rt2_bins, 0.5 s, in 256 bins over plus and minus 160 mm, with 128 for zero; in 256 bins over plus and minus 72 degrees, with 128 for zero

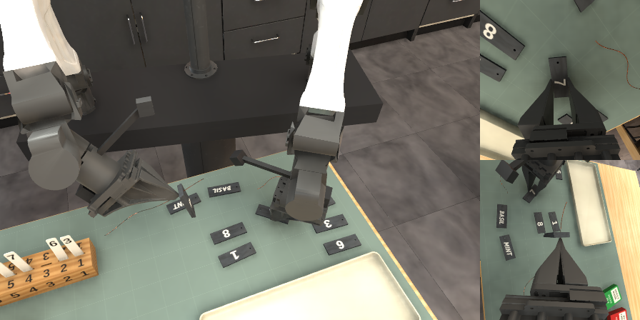R 444 -78 171, 25 65 -72, 96 -6 28, 0. L 405 113 12, -1 -2 -100, -88 48 0, 24. Camera 812 -21 666, -65 10 -76, 15 99 0

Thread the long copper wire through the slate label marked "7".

0 128 128 128 128 128 128 255 125 128 135 128 130 127 208
